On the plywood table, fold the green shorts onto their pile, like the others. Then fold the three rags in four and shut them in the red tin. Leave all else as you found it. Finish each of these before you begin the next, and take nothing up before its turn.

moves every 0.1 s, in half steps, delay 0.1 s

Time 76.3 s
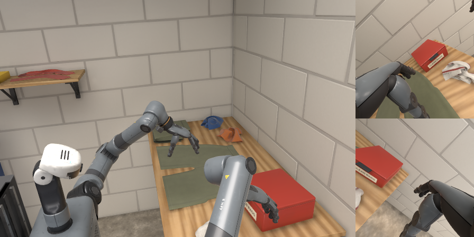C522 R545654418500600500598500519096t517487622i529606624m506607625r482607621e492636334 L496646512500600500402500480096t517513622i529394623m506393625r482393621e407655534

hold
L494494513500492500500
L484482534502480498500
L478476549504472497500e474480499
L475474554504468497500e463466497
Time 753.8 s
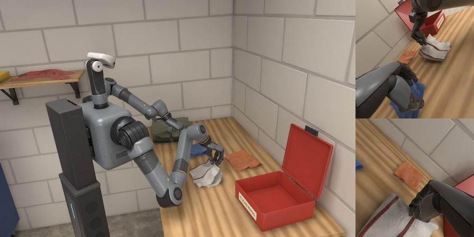C522 R534689565495600499596505526000t516536624i524551625m506552625r487549622e479682487 L487682617500600500404500529044t517483624i526423624m506423625r485423621e387606661

R481442491
R481444491e517492510
R481444491
R483444490
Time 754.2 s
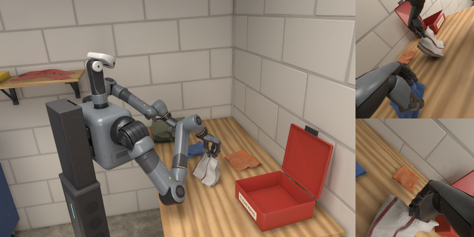C522 R530677563495600499596505526000t516536624i524551625m506552625r487549622e483681489 L487682617500600500404500529044t517483624i526423624m506423625r485423621e387606661

R495450480
R512456468
R523460461e531476476
R525460460e546460451
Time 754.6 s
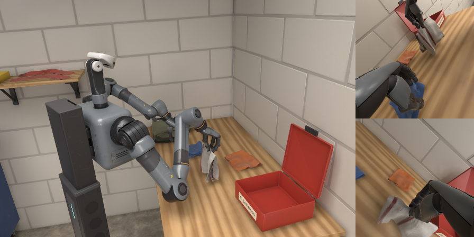C522 R531667558495600499596505526000t516536624i524551625m506552625r487549622e487678489 L487682617500600500404500529044t517483624i526423624m506423625r485423621e387606661

R525460460500500502500e545452446
R523460461e534456453
R523460461e527460460
R523462461e522464465
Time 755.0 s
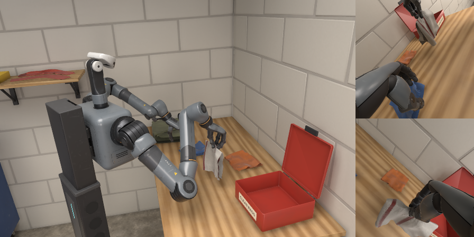C522 R536659549494600499596506526000t516536624i524551625m506552625r487549622e495668478 L487682617500600500404500529044t517483624i526423624m506423625r485423621e387606661

R523462463e518466469 L498500500
R525460462498500500500e518464469
R531470458498500502500m500487493e511462458
R538486455e499460446 L500500500
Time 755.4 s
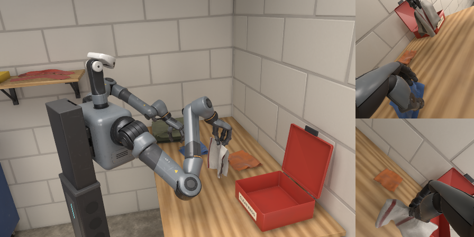C522 R542651540493600498596507526000t516536624i524551625m506552625r487549622e498661471 L487682617500600500404500529044t517483624i526423624m506423625r485423621e386606661

R546492449e494456438
R546494449e490452437
R546494451500500502500e490450443
R546492451e490460459
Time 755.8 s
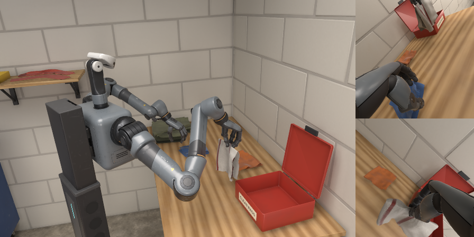C522 R552650529492600498596509526000t516536624i524551625m506552625r487549622e496650458 L487682617500600500404500529044t517483624i526423624m506423625r485423621e386606661

R544492454e491480477 L500500500
R544492454
R546494453498500500500
R546494451498500502500
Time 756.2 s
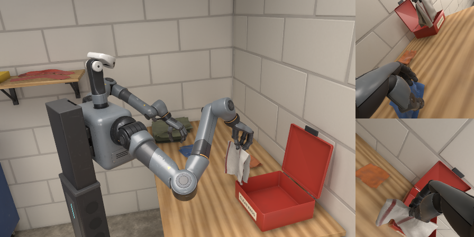C522 R562648519491600498596509526000t516536624i524551625m506552625r487549622e495647454 L487682617500600500404500529044t517483624i526423624m506423625r485423621e386606661

R546492451
R544492450
R536496453498500500500
R528502454498500502500
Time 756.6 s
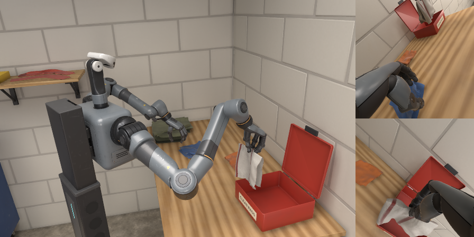C522 R571647508490599497596511526000t516536624i524551625m506552625r487549622e495646454 L487682617500600500404500529044t517483624i526423624m506423625r485423621e386606661

R524504454
R522506455498500502500
R522506457498500502500
R522506457498500502500
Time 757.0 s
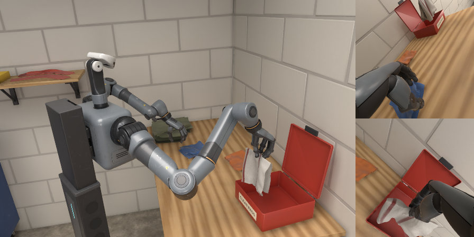C522 R576648499488599496596513526000t516536624i524551625m506552625r487549622e494645452 L487682617500600500404500529044t517483624i526423624m506423625r485423621e386606661

R514504472
R505500489
hold
R500498502
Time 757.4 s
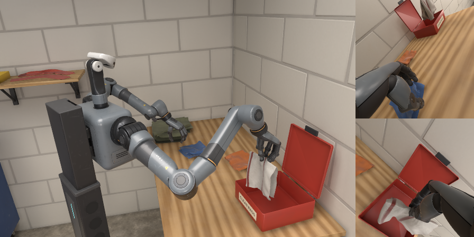C522 R578649495487599496596513526000t516536624i524551625m506552625r487549622e494645452 L487682617500600500404500529044t517483624i526423624m506423625r485423621e386606661

R500500502
hold
R500500500500500502500
hold
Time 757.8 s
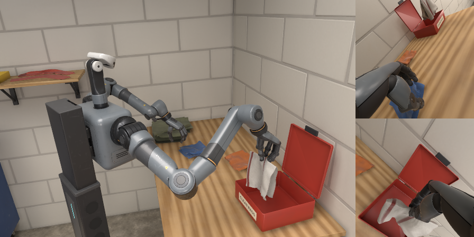C522 R578649495487599496596514526000t516536624i524551625m506552625r487549622e494645452 L487682617500600500404500529044t517483624i526423624m506423625r485423621e386606661

hold
hold
hold
hold
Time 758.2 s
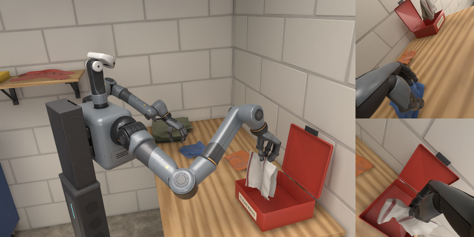C522 R578649495486599496595514526000t516536624i524551625m506552625r487549622e495645452 L487682617500600500404500529044t517483624i526423624m506423625r485423621e386606661

hold
hold
R498500498
hold
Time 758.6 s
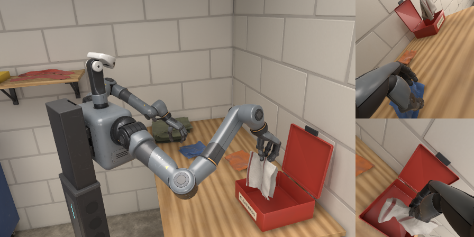C522 R578649495486599496595514526000t516536624i524551625m506552625r487549622e494645452 L487682617500600500404500529044t517483624i526423624m506423625r485423621e386606661

hold
hold
hold
hold
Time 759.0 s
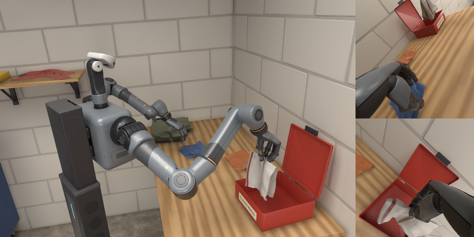C522 R577649495486599496595514526000t516536624i524551625m506552625r487549622e494645452 L487682617500600500404500529044t517483624i526423624m506423625r485423621e386606661

hold
hold
hold
hold
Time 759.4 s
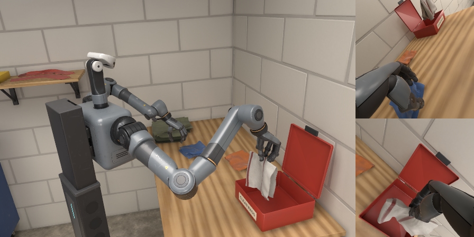C522 R577649495486599496595514526000t516536624i524551625m506552625r487549622e494645452 L487682617500600500404500529044t517483624i526423624m506423625r485423621e386606661

hold
hold
hold
hold
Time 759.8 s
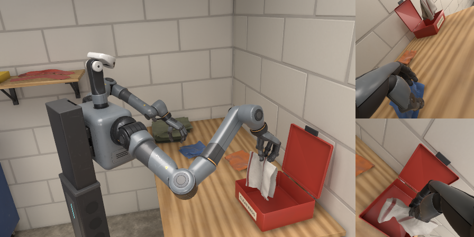C522 R577649495486599496595514526000t516536624i524551625m506552625r487549622e494645452 L487682617500600500404500529044t517483624i526423624m506423625r485423621e386606661

hold
hold
hold
hold
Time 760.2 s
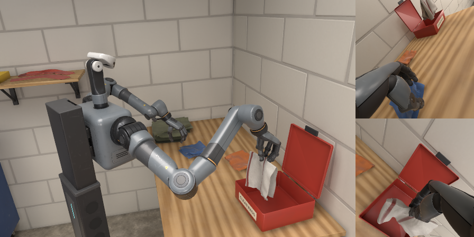C522 R577649495486599496595514526000t516536624i524551625m506552625r487549622e494645452 L487682617500600500404500529044t517483624i526423624m506423625r485423621e386606661

R500516500
R500532500
R498540500
R498540500
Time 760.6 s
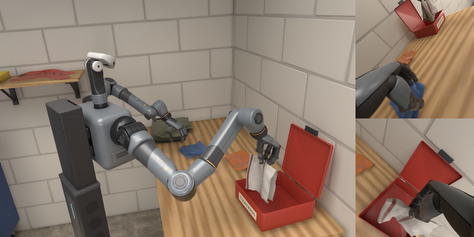C522 R577654495486599496595514526000t516536624i524551625m506552625r487549622e492647452 L487682617500600500404500529044t517483624i526423624m506423625r485423621e386606661

R498540500
R498540500
R500540500
R498540498
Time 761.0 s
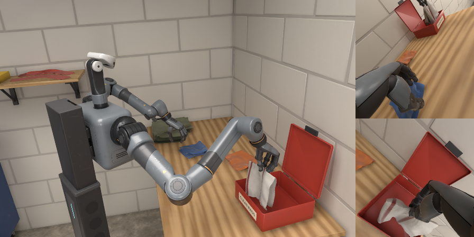C522 R577663495486599496595514526000t516536624i524551625m506552625r487549622e489651452 L487682617500600500404500529044t517483624i526423624m506423625r485423621e386606661

R489534495
R481528494500502502500
R477524495
R477524495499500504500
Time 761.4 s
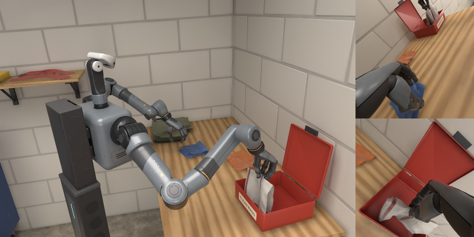C522 R574670494486599496596515526000t516536624i524551625m506552625r487549622e485655450 L487682617500600500404500529044t517483624i526423624m506423625r485423621e386606661

R477526495
R479524495499500504500
R488524498499500504500
R498524500499500504500
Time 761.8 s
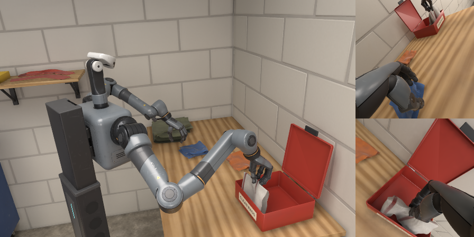C522 R570675493483598495595518526000t516536624i524551625m506552625r487549622e481657449 L487682617500600500404500529044t517483624i526423624m506423625r485423621e386606661

R504522503499500504500
R506522503499500504500
R512520502499500504500
R519514504e517490504
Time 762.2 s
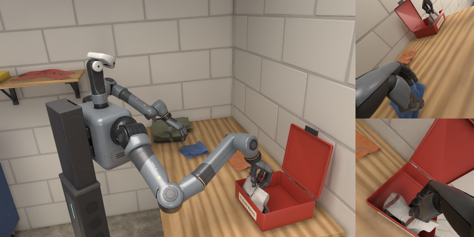C522 R571680493479598494594521525000t516536624i524551625m506552625r487549622e483657451 L487682617500600500404500529044t517483624i526423624m506423625r485423621e386606661

R523514505501500504500
R523514507499500504500
R523514507
R523514505498500502500
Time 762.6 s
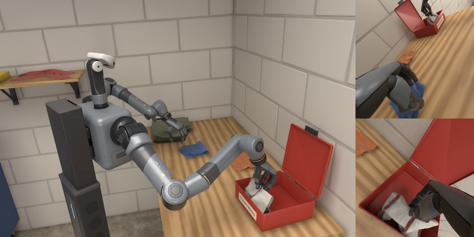C522 R576683495477597493594524525000t516537624i524551625m506552625r487549622e487655452 L487682617500600500404500529044t517483624i526423624m506423625r485423621e386606661

R521516503
R521516505500500502500
R521516505500500502500
R521518505498500502500
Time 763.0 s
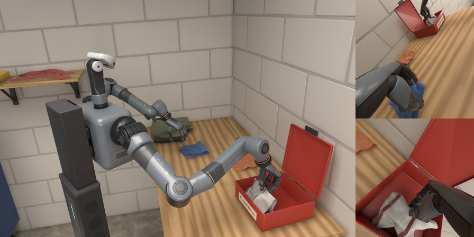C522 R581687496475597493593526525000t516537624i524551625m506552625r487549622e491655455 L487682617500600500404500529044t517483624i526423624m506423625r485423621e386606661

R521520505498500502500
R519520506500500502500
R519520506500500502500
R519520506
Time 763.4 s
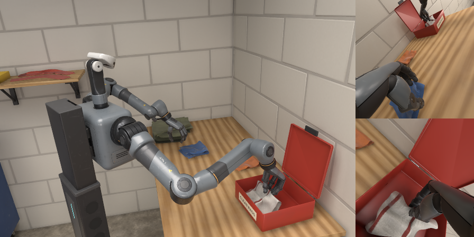C522 R585691497473596493593528525000t516537624i524551625m506552625r487549622e494654459 L487682617500600500404500529044t517483624i526423624m506423625r485423621e386606661

R519520504500500502500
R519520504
R513512504
R502504502498500500500
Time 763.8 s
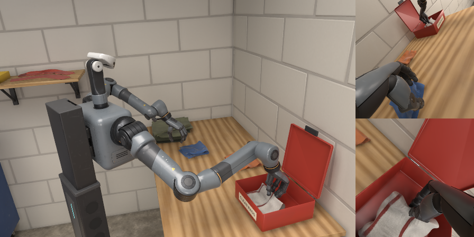C522 R589695497472596493592529525000t516537624i524551625m506552625r487549622e497654462 L487682617500600500404500529044t517483624i526423624m506423625r485423621e386606661

hold
hold
hold
hold
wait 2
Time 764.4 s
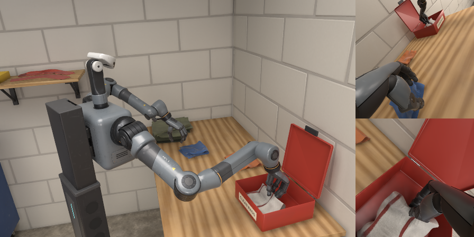C522 R589695497472596492592529525000t516537624i524551625m506552625r487549622e497654462 L487682617500600500404500529044t517483624i526423624m506423625r485423621e386606661

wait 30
R508502501
R515506504502500498500
R519508508501500496500
R519510506501500496500
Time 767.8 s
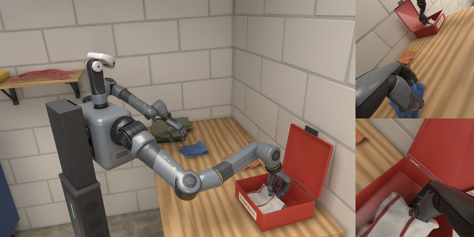C522 R591696498473596493593528525000t516537624i524551625m506552625r487549622e498654464 L487682617500600500404500529044t517483624i526423624m506423625r485423621e386606661

R519508506501500496500
R516508502
R517506504499500496500
R517508504499500496500
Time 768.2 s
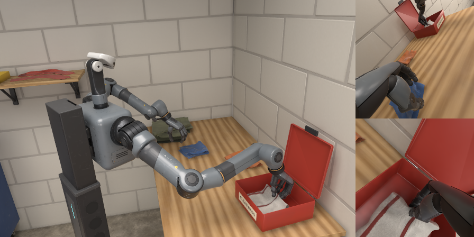C522 R595698499476597493593525525000t516537624i524551625m506552625r487549622e500654466 L487682617500600500404500529044t517483624i526423624m506423625r485423621e386606661

R517508504501500494500
R517508504503500492500
R517510504503500492500
R517510504503500492500
